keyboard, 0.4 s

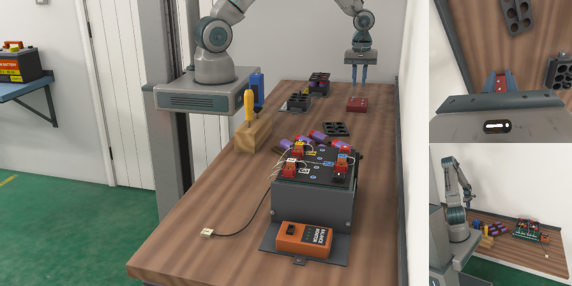R 504 444 1499, 0 100 -1, -93 0 36, 20. Base. Camera 583, -2 40 92, 100 6 0

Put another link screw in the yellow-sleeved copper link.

> d38 f40 w62
